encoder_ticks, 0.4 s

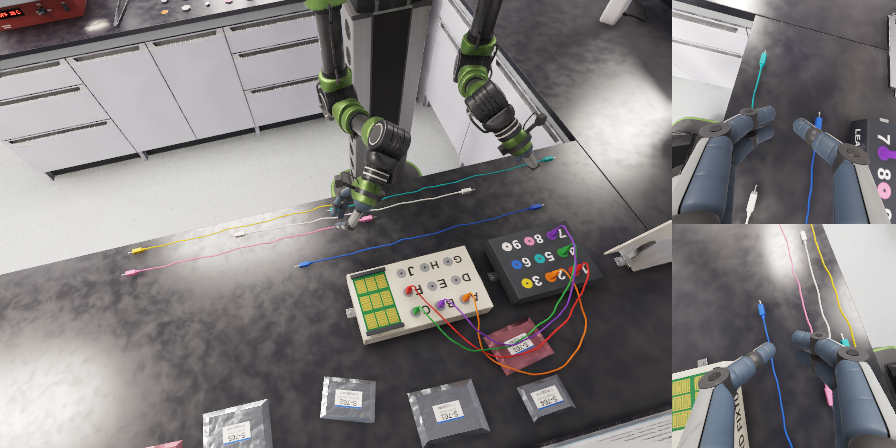R joints -9 -1 120 140 80 -2, 489 -310 126, -3 -58 -81, -99 15 -8, 19, tips 0 -18 145, 12 17 146, -12 18 147. L joints -25 -4 124 133 88 6, 446 224 126, -1 59 -81, 99 10 7, 20, tips 0 19 146, 12 -18 146, -12 -18 147. Torso joints 653. Base. Camera 974 -388 920, -51 7 -86, 24 97 -6
1949,2035,3416,3641,2954,2029,19,0,-18,145,12,17,146,-12,18,147,1769,1997,3457,3561,3051,2115,20,0,19,146,12,-18,146,-12,-18,147,653,0,0,2048

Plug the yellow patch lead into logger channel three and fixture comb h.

1973,1927,3444,3629,2881,1828,20,0,-18,145,12,17,146,-12,18,147,1687,1948,3425,3501,3063,1992,20,0,19,145,12,-18,147,-12,-19,147,653,0,0,2048
